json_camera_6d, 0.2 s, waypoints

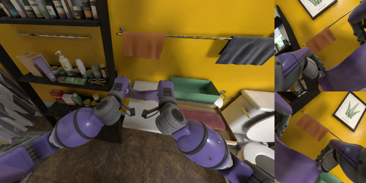R 121 -11 484, 11 1 99, 11 -99 0, 0, tips 14 31 125, 23 46 124, 2 47 126, -10 43 55. L -52 -31 505, 11 1 99, -11 99 0, 0, tips 15 -33 125, 25 -48 125, 7 -48 125, -10 -44 55. Base. Head 9 45. Camera 534, 0 -71 -70
{"right": {"position": [0.121, -0.011, 0.484], "rotation": [-0.987, -0.114, 0.113, 0.115, -0.993, 0.000], "gripper": 0.000, "thumb": [0.014, 0.031, 0.125], "index": [0.023, 0.046, 0.124], "middle": [0.002, 0.047, 0.126], "ring": [-0.010, 0.043, 0.055]}, "left": {"position": [-0.052, -0.031, 0.505], "rotation": [0.987, 0.109, -0.115, -0.109, 0.994, 0.002], "gripper": 0.000, "thumb": [0.015, -0.033, 0.125], "index": [0.025, -0.048, 0.125], "middle": [0.007, -0.048, 0.125], "ring": [-0.010, -0.044, 0.055]}, "base": [0.000, 0.000, 0.000], "head": [0.161, 0.779]}

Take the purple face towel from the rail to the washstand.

{"right": {"position": [0.122, -0.004, 0.494], "rotation": [-0.987, -0.114, 0.112, 0.113, -0.993, -0.016], "gripper": 0.001, "thumb": [0.016, 0.051, 0.119], "index": [0.021, 0.039, 0.122], "middle": [0.005, 0.039, 0.121], "ring": [-0.010, 0.043, 0.056]}, "left": {"position": [-0.053, -0.023, 0.515], "rotation": [0.988, 0.110, -0.113, -0.109, 0.994, 0.014], "gripper": 0.001, "thumb": [0.016, -0.052, 0.118], "index": [0.021, -0.040, 0.121], "middle": [0.005, -0.041, 0.121], "ring": [-0.010, -0.044, 0.055]}, "base": [0.000, 0.000, 0.000], "head": [0.163, 0.779]}
